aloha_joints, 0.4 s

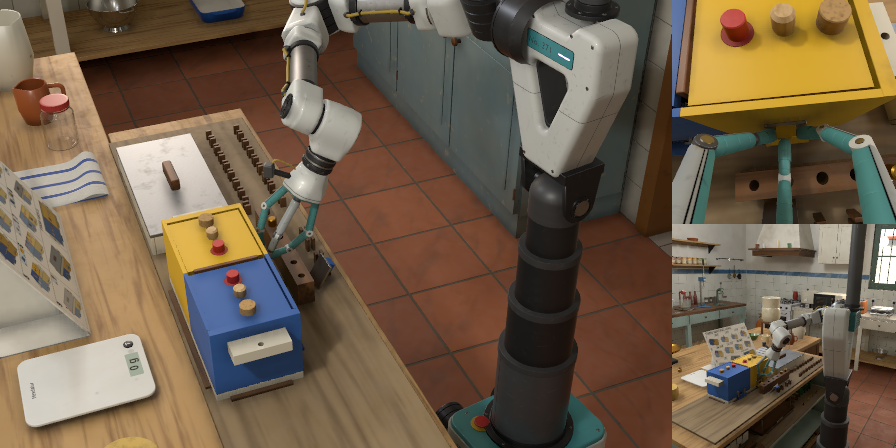R joints 66 62 -84 124 -136 78 21, 488 -242 94, 47 -11 -88, -63 -73 -25, 12, tips 0 -15 199, 18 11 201, -1 1 196. Torso joints 423. Base. Camera 1084 1137 1212, -39 -72 -57, -87 48 -2
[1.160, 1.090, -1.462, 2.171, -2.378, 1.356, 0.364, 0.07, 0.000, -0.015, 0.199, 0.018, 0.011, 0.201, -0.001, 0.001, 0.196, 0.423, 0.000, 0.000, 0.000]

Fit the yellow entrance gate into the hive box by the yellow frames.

[1.140, 1.147, -1.451, 2.156, -2.335, 1.241, 0.332, 0.00, 0.000, -0.005, 0.196, 0.007, -0.002, 0.197, 0.000, 0.001, 0.196, 0.423, 0.000, 0.000, 0.000]
